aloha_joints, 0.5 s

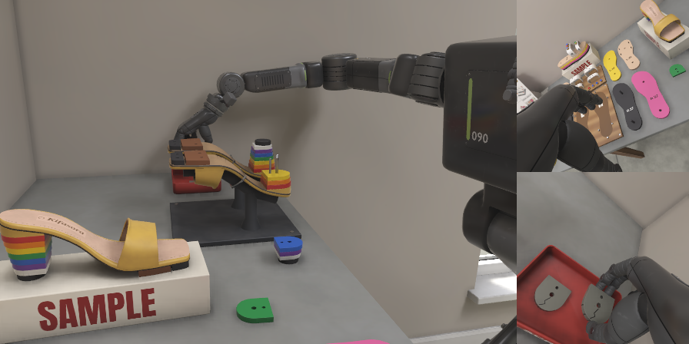R joints 110 85 -110 79 93 -46 -1, 491 -600 62, 0 0 -100, 99 -11 0, 42, tips 14 17 124, 24 75 126, 6 75 125, -10 43 56, -22 42 51. L joints 120 71 -58 133 100 -107 63, 325 263 316, 0 0 -100, -100 0 0, 96, tips 15 12 123, 21 -106 124, 4 -106 125, -13 -107 122, -28 -104 102. Torso joints 216. Base. Camera 708 535 343, -32 -91 -27, -94 33 1
[2.092, 1.234, -1.018, 2.324, 1.739, -1.862, 1.094, 1.00, 0.015, 0.012, 0.123, 0.021, -0.106, 0.124, 0.004, -0.106, 0.125, -0.013, -0.107, 0.122, -0.028, -0.104, 0.102, 1.916, 1.487, -1.927, 1.373, 1.630, -0.803, -0.021, 0.44, 0.014, 0.017, 0.124, 0.024, 0.075, 0.126, 0.006, 0.075, 0.125, -0.010, 0.043, 0.056, -0.022, 0.042, 0.051, 0.216, 0.000, 0.000, 0.000]

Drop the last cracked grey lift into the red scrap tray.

[2.092, 1.233, -1.018, 2.324, 1.739, -1.862, 1.094, 1.00, 0.015, 0.012, 0.123, 0.021, -0.106, 0.124, 0.004, -0.106, 0.125, -0.013, -0.107, 0.122, -0.028, -0.104, 0.102, 1.879, 1.493, -1.940, 1.386, 1.630, -0.753, -0.013, 0.29, 0.016, 0.029, 0.122, 0.023, 0.067, 0.125, 0.006, 0.069, 0.124, -0.011, 0.043, 0.056, -0.022, 0.042, 0.051, 0.216, 0.000, 0.000, 0.000]
